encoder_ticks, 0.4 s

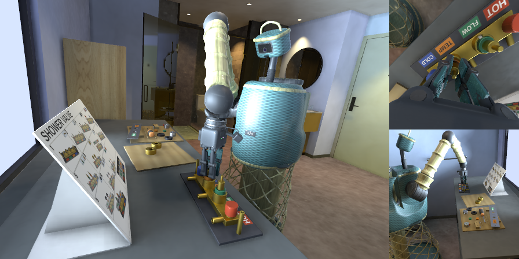R joints 142 -5 32 97 -20 -49 125, 706 96 81, 0 0 -100, 99 13 0, 16. Torso joints 498. Base. Camera 1194 411 364, -75 -61 -25, -65 76 9
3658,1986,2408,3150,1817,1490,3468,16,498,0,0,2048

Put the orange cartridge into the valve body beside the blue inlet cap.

3656,1983,2405,3153,1817,1499,3467,8,497,0,0,2048
